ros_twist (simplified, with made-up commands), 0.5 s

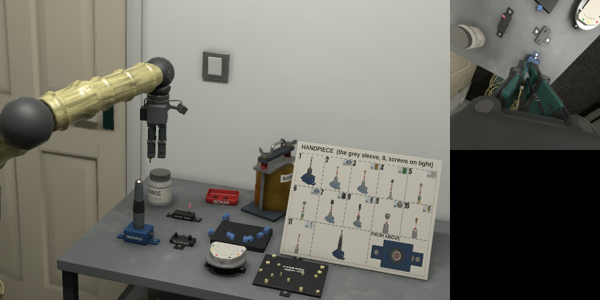R 677 -176 266, -1 -2 -100, -14 -99 2, 8. Base. Camera 562 -1902 896, 17 93 -34, 99 -16 5

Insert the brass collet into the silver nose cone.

twist: {linear: {x: -0.056, y: -0.086, z: -0.005}, angular: {x: -0.01, y: -0.01, z: -0.71}}
gripper: {position: 0.000}
cmd_vel: {linear: {x: 0.000, y: 0.000}, angular: {z: 0.000}}
